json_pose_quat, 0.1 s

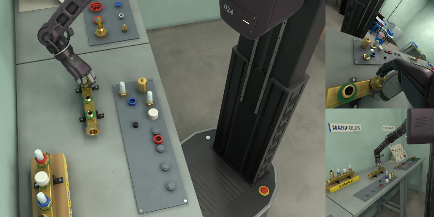R 425 -353 83, 0 0 -100, -31 95 0, 37, tips 13 14 104, 20 64 105, 5 64 105, -8 34 56, -18 33 50. Base. Camera 786 499 1123, -38 -46 -80, -77 63 0
{"arm": {"position": [0.425, -0.353, 0.083], "rotation": [0.000, -0.159, 0.987, 0.002], "gripper": 0.037, "thumb": [0.013, 0.014, 0.104], "index": [0.020, 0.064, 0.105], "middle": [0.005, 0.064, 0.105], "ring": [-0.008, 0.034, 0.056], "little": [-0.018, 0.033, 0.050]}, "base": [0.000, 0.000, 0.000]}

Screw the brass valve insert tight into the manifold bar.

{"arm": {"rotation": [0.001, -0.156, 0.988, 0.000], "gripper": 0.028, "thumb": [0.013, 0.019, 0.104], "index": [0.020, 0.059, 0.105], "middle": [0.005, 0.060, 0.105], "ring": [-0.008, 0.034, 0.055]}}
